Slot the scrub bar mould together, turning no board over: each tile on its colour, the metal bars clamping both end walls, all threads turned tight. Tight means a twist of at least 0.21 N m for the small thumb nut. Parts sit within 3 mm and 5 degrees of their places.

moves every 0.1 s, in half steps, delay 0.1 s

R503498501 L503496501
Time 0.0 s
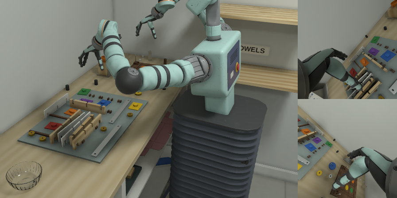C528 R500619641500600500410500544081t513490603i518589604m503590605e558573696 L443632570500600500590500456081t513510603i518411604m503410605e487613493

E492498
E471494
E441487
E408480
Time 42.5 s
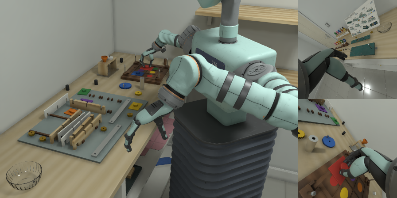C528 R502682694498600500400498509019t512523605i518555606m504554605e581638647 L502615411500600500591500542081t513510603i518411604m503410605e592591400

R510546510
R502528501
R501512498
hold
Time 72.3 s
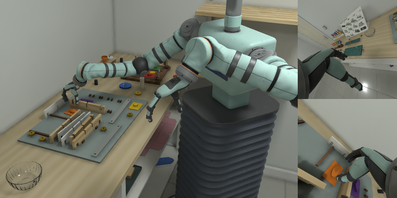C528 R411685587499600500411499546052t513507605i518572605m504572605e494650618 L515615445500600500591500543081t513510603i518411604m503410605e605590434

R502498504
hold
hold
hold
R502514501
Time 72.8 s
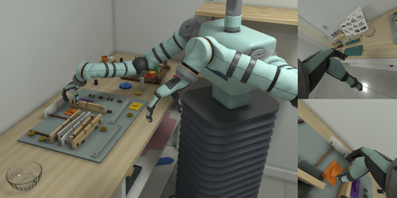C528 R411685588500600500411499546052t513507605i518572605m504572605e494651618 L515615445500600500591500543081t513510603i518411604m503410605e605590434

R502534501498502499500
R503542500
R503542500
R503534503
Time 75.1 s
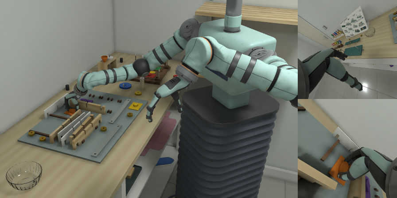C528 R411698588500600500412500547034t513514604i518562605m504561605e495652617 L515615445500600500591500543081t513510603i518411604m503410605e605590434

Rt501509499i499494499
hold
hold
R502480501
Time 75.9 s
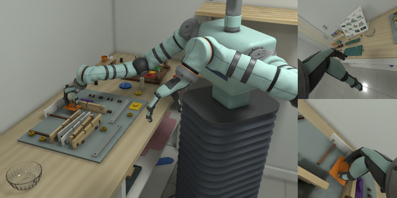C528 R411685588500600500411500547034t513515604i518562605m503561605e494650619 L515615445500600500591500543081t513510603i518411604m503410605e606590434

R532426552500498500500t501510499i500493499m500497499
R544450572t501512498i500492498m500496499
R551476586501498498500
R553490593501498498500t501513498i499490498m500495499
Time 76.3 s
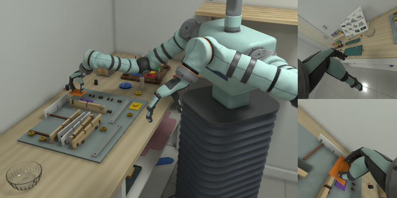C528 R420674602500600499411500545033t513515605i518561605m503561605e500656631 L515615445500600500591500543081t513510603i518411604m503410605e606590434

R555496594e549522576
R556500593501498498500
R554500591
R554498591500498500500
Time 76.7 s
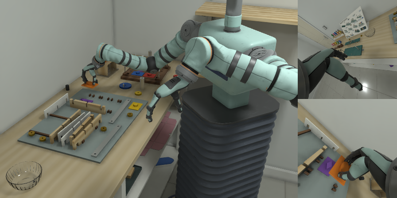C528 R431674622499600500410500544033t513515605i518561605m503560605e512660647 L515615445500600500591500542081t513510603i518411604m503410605e605590434

R556498593500496500500
R556500593
R555498594500498497500
R554498591
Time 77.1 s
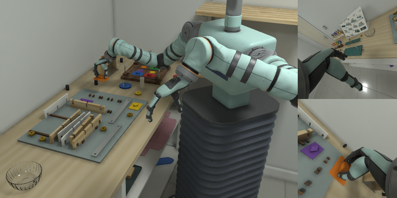C528 R442674640499600499409500542033t513515605i518561605m503560605e523661659 L515615445500600500591500542081t513510603i518411604m503410605e605590434

R554498588501498498500
R553498590
R554498591500498500500
R556498590500498500500
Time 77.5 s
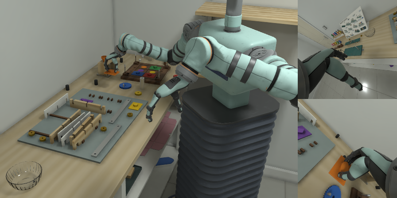C528 R455674663500600499408500540033t513515605i518561605m503560605e544657673 L515615445500600500591500542081t513510603i518411604m503410605e605590434

R556498590501498498500
R554498591501498498500
R553498590500498500500
R554498588502498501500
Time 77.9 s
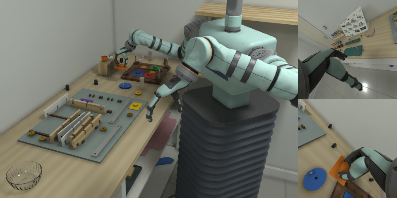C528 R466674681500600499408501538033t513515605i518561605m503560605e555655677 L515615445500600500591500542081t513510603i518411604m503410605e605590434

R556498590
R556496590500498500500
R556496590
R556496590501498498500e530488504
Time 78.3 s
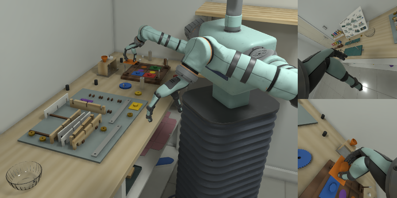C528 R479674703500600499407500536033t513515605i518561605m503560605e570650680 L515615445500600500591500542081t513510603i518411604m503410605e605590434

R554498588
R551502589502498501500
R553508587502496501500
R549526579
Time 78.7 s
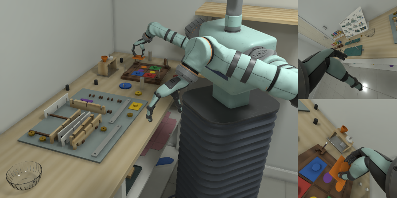C528 R490675723499600499406500534033t513515605i518561605m503560605e574647681 L515615445500600500591500542081t513510603i518411604m503410605e605590434

R542548565
R525562539501500498500t500514497i500491498e487524487
R508564512e484530482
R500550500e487524484
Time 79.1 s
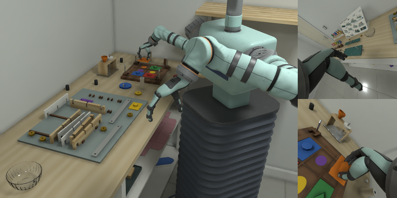C528 R496688733500600499406500534033t512515604i518561605m503560605e572651679 L515614445500600500591500543081t513510603i518411604m503410605e605591434

R500530497
R500512497
hold
hold
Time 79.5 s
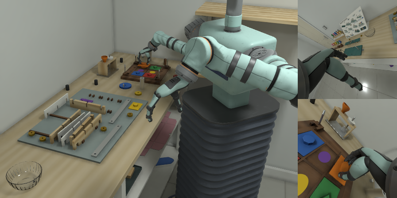C528 R496693733500600499406500534033t512515604i518561605m503560605e571653677 L515615445500600500591500543081t513510603i518411604m503410605e605590434

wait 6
R503496497
hold
hold
hold
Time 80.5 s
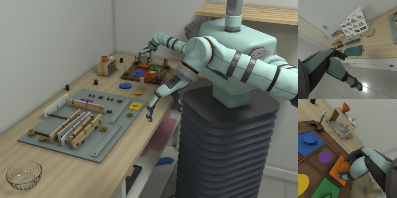C528 R496693732500600500406500534033t512515604i518561605m503560605e572653677 L515615445500600500591500543081t513510603i518411604m503410605e605590434

R501502498
R501508498
R501510498
R501510498t502513498i499491498m501495498
hold
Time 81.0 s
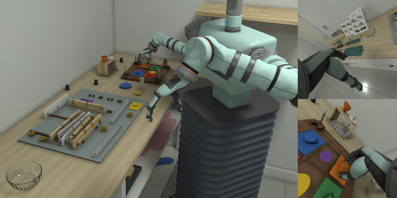C528 R496695732500600499406500534033t512515604i518561605m503560605e571654676 L515615445500600500591500543081t513510603i518411604m503410605e605590434

hold
hold
hold
hold
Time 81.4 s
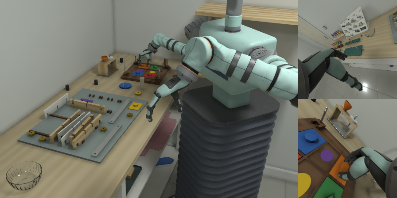C528 R496696732500600499406500534033t512515604i518561605m503560605e571654676 L515615445500600500591500543081t513510603i518411604m503410605e605590434

hold
hold
R502498501500498500500
R503498503500496503500
hold
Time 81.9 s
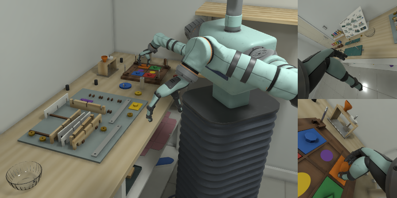C528 R496696732499600499405499532033t513515605i518561605m503560605e571654676 L515615445500600500591500543081t513510603i518411604m503410605e605590434

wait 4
Rt500507499i499496499m500498499
Rt500499500i500499500m500499500
Ri500501500m500501500
Rt500499500i500502500m500502500
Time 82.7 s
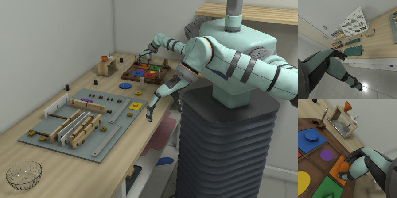C528 R496696732499600500405499532035t513513605i518562605m503561605e571654676 L515615445500600500591500543081t513510603i518411604m503410605e605590434

Rt500498500i500502500m500503500
Rt500497500i500503500m500503500
Rt500495500i500506500m500506500
Rt500497500
Rt500499500m500504500
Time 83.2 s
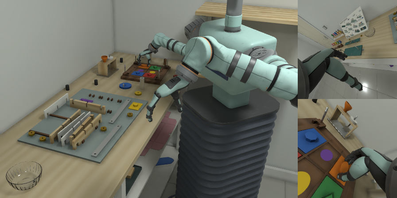C528 R496696732499600500405499532044t513510605i518567605m503566605e571654676 L515615445500600500591500543081t513510603i518411604m503410605e605590434

hold
hold
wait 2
R501494498
hold
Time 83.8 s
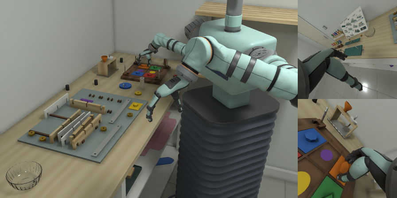C528 R496696732499600500405499532047t513509605i518569605m503569605e571654676 L515615445500600500591500543081t513510603i518411604m503410605e605590434

hold
R502496501
hold
hold
R501482498t500501500
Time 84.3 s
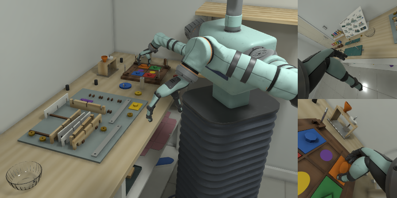C528 R496695732499600500405499532047t513509605i518569605m503569605e571654677 L515615445500600500591500543081t513510603i518411604m503410605e605590434

R500466497
R496444492499498502500
R488428480499496502500
R473430457500490500500
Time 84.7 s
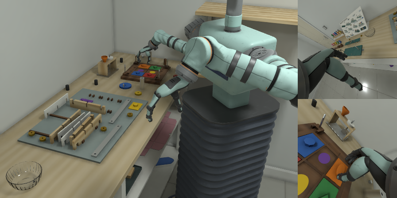C528 R495686731498600499405499531046t513510605i518569605m503569605e574650679 L515615445500600500591500543081t513510603i518411604m503410605e605590434

R461444434500484500500e497488510
R451466421500480500500e487500503
R446484414500480500500e479506501
R443494412498478499500e473510498
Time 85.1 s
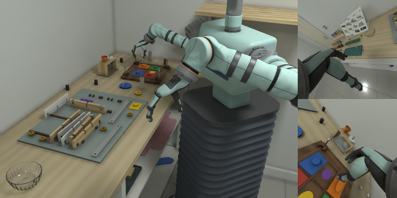C528 R486677716499600500402499519046t513510605i518569605m503569605e572649680 L515615445500600500591500543081t513510603i518411604m503410605e605590434

R443498412497478500500
R445496413499478502500
R446496412500478500500
R446496412500478500500
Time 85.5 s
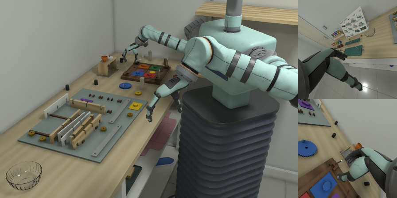C528 R473677697500600500400500503046t513510605i518569605m503569605e564651680 L515615445500600500591500543081t513510603i518411604m503410605e605591434

R446496412499480502500e449510492
R446496414499480502500e446512490
R445496413499478502500e444508490
R446498412500478500500e440506487
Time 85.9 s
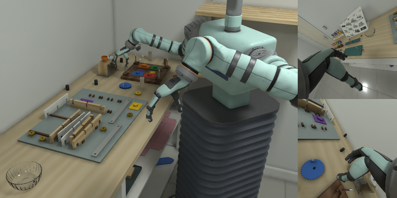C528 R462677679500600500401500489046t513510605i518569605m503569605e555652679 L515615445500600500591500543081t513510603i518411604m503410605e605591434

R447496413500478500500e437504485
R446496414497478500500e436502481
R447496413497480500500e432502475
R447496413499480502500e432504470
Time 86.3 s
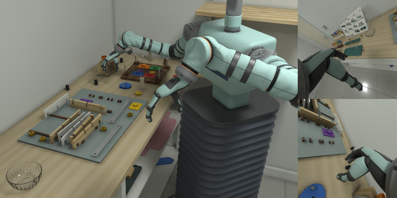C528 R448677657500600500404500470046t513510605i518569605m503569605e537653675 L515615445500600500591500543081t513510603i518411604m503410605e605590434

R447496413499478502500e430502466
R446496414500478500500e428500462
R445496413500478500500e427500453
R446496412499480502500
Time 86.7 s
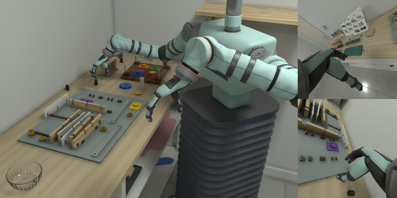C528 R436677638501600500411501455046t513510605i518569605m503569605e521653666 L515615445500600500590500543081t513510603i518411604m503410605e605591434

R447500413499480502500
R451512418499480502500
R457524429499482502500
R474532456
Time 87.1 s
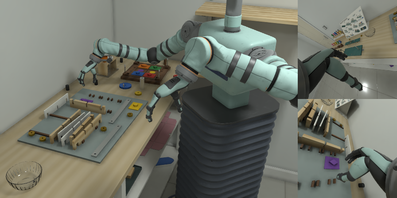C528 R424679619501600500419501442046t513510605i518569605m503569605e508652653 L515615445500600500590500543081t513510603i518411604m503410605e605590434

R491534482499496502500
R500520497
hold
hold
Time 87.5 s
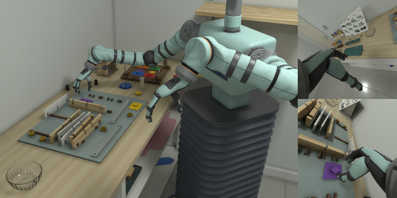C528 R421685615500600500421500439046t513510605i518569605m503569605e507654650 L515615445500600500591500543081t513510603i518411604m503410605e605590434

hold
hold
hold
hold
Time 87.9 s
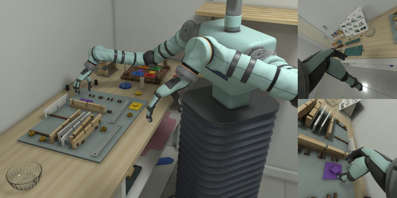C528 R421685615500600499421500439046t513510605i518569605m503569605e507654650 L515615445500600500591500543081t513510603i518411604m503410605e605590434

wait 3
R502498501
hold
hold
R502514501t500503500i500497500m500498500
R500532500t500505500i500495500m500495500
R500542500i500495500
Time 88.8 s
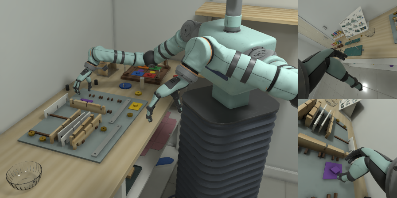C528 R421688615500600500421500439044t513511605i518568605m503568605e508655649 L515615445500600500591500543081t513510603i518411604m503410605e605590434

R500544500502500501500t500504500i500498500m500499500
R502534501t500501500i500499500m500499500
R502522501t500503499i500497499
Rt499500500i500499500
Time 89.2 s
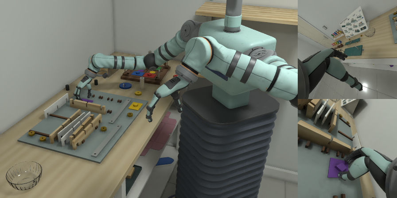C528 R421696615500600500421500439037t513515605i518564605m503565605e508657648 L515615445500600500591500543081t513510603i518411604m503410605e605590434

R503500500
Rt500499500
hold
Rt500503500i500497500m500498500
Rt500505500i500495500m500496500
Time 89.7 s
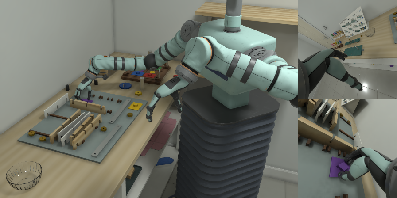C528 R421698615500600500421500439035t513516604i518563605m503563605e509657647 L515615445500600500591500543081t513510603i518411604m503410605e605590434

Ri500495500m500496500
Rt500504500i500495500m500496500
Rt500504500i500495500m500496500
Rt500504500i500495500m500496500
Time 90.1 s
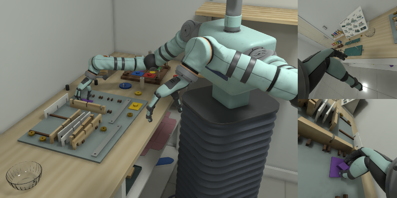C528 R421698615500600500421500439024t513521604i518556605m503558605e509657647 L515615445500600500591500543081t513510603i518411604m503410605e605590434

Rt500504500i500495500m500496500
Rt500504500i500494500m500496500
Rt500499500i500500499m500496501
Ri500500499m500498500
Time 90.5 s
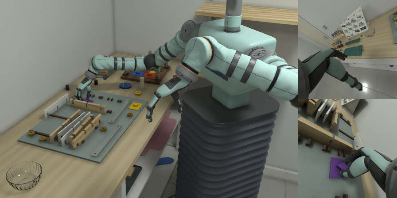C528 R421698615500600500421500439019t512522605i518553606m503554605e509657647 L515615445500600500591500543081t513510603i518411604m503410605e605590434

Rt501506499i500495499m500500499
Rt501513497i499492498m500499499
Rt501516496i499490498m500498499
Rt501514496
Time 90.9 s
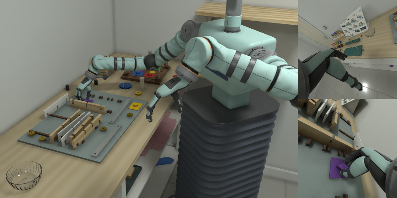C528 R421698615500600500421500439017t512524605i518553606m503554605e509657647 L515615445500600500591500543081t513510603i518411604m503410605e605590434

Ri500490497m500497499
hold
R502498501
hold
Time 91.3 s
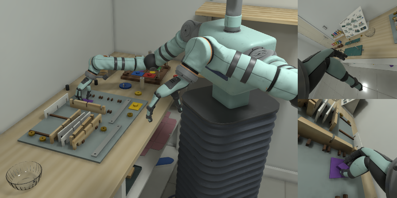C528 R421698615500600500421500439017t512524604i518552606m503554605e509657647 L515615445500600500591500543081t513510603i518411604m503410605e605590434

hold
R502480501
R502460501e496494502
R506436505
R513420513
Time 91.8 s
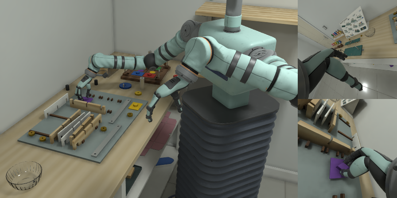C528 R421692615500600500421500439017t512524604i518552606m503554605e508656649 L515615445500600500591500543081t513510603i518411604m503410605e605590434

R523416532
R535424552
R548448571
R559472582e551492557
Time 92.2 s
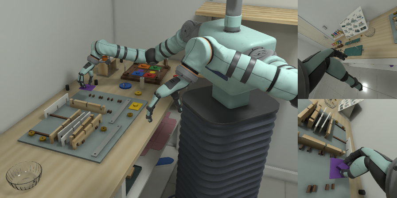C528 R426676624499600500420500439017t512524604i518552606m503554605e513651661 L515615445500600500591500542081t513510603i518411604m503410605e605590434

R561488586e559498554
R560496588e562496551
R560498588e563496546
R561498589e564494539
